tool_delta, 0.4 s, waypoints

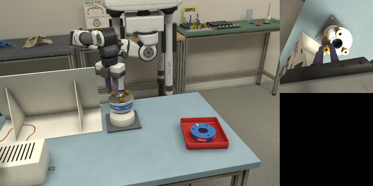R -130 446 915, 0 100 1, 89 0 -46, 20. Base. Camera 588, -2 45 89, 100 4 0

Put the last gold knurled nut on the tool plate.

R500500502499500579489 B500500500
